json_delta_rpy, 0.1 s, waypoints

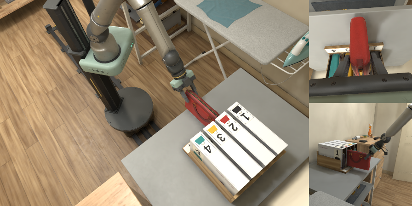R 580 -194 146, 49 -32 -81, 55 83 0, 47. Base. Camera 714 -774 1142, -26 44 -86, 95 29 -13

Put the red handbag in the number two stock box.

{"arm": {"position": {"x": 28.2, "y": -14.5, "z": -1.9}, "rotation": {"roll": -0.6, "pitch": -0.8, "yaw": 2.8}, "grip": 0.34}}
